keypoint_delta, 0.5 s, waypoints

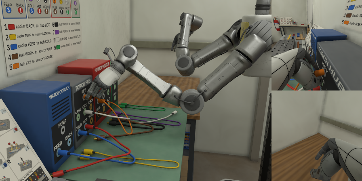R 264 214 1841, -41 91 -12, -21 3 98, 18, tips 15 27 134, 16 75 136, 7 47 80, -11 43 71. L -187 312 1038, -59 80 15, 22 -3 98, 13, tips 15 -31 134, 17 -72 136, 7 -48 68, -11 -46 62. Base. Camera 507, 0 27 96, 100 0 0

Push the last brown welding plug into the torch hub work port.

R500500500501500496499500504t500500500i500500500m500500500r500500499 L525475500501500504499500496t500500501i500500500m499501512r500503510 B500499500
